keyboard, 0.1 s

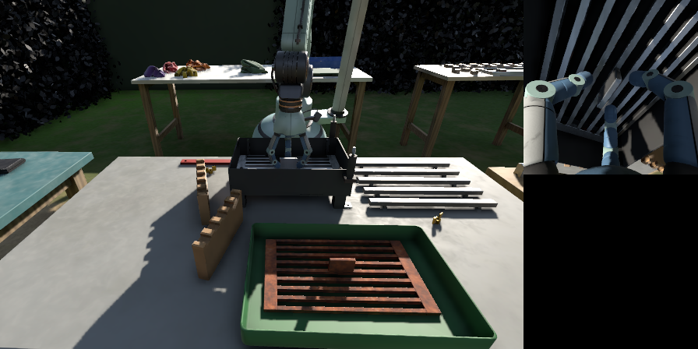R 70 352 686, 0 100 0, -5 0 -100, 52, tips 0 -33 147, 29 17 146, -30 17 146. Base. Camera 451, -1 50 87, 100 2 0

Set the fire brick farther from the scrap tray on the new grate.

> r3 x1
